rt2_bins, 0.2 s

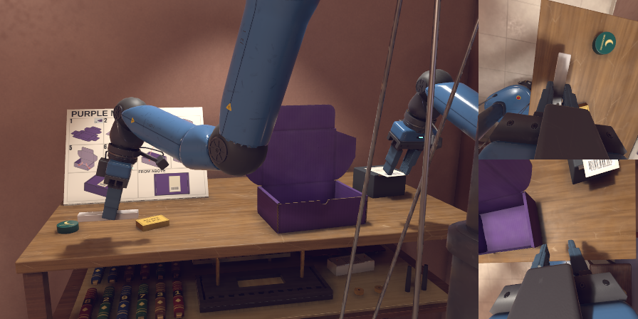R 399 -194 142, 40 5 -91, 2 -100 -5, 39. L 460 497 74, 3 26 -96, 100 -10 0, 22. Base. Camera -471 451 380, 94 -26 -21, -26 -96 0

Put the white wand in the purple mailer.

0 128 128 128 128 128 128 148 126 112 155 128 128 113 204 128 128 128
